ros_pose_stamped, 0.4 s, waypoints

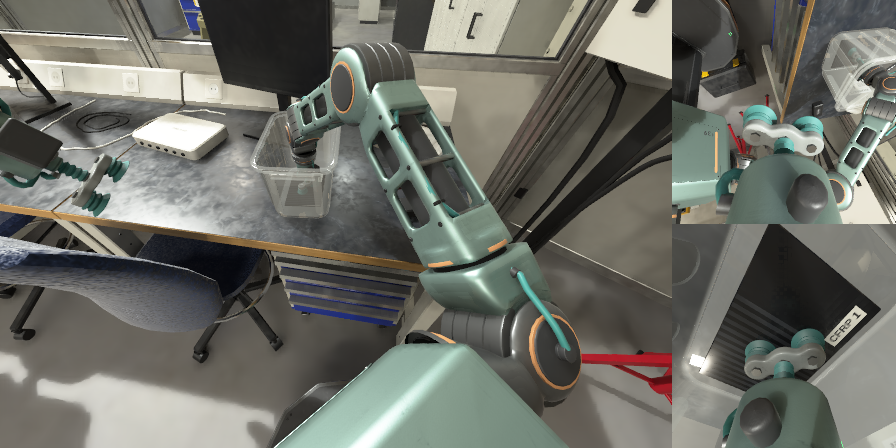R 652 -320 16, -2 -1 -100, 16 -99 0, 0. L 473 50 332, -9 -51 -85, 60 -71 36, 40. Camera 113 -45 544, 53 -37 -76, -58 -82 0
right_pose: {position: {x: 0.6524, y: -0.3197, z: 0.0157}, orientation: {x: 0.997, y: 0.080, z: -0.009, w: 0.003}}
right_gripper: {position: 0.0000}
left_pose: {position: {x: 0.4733, y: 0.0501, z: 0.3323}, orientation: {x: 0.917, y: 0.292, z: -0.127, w: 0.239}}
left_gripper: {position: 0.0400}

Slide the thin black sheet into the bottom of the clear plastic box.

right_pose: {position: {x: 0.6524, y: -0.3191, z: 0.0087}, orientation: {x: 0.997, y: 0.080, z: -0.008, w: 0.003}}
left_pose: {position: {x: 0.4729, y: 0.0501, z: 0.3322}, orientation: {x: 0.917, y: 0.292, z: -0.127, w: 0.239}}
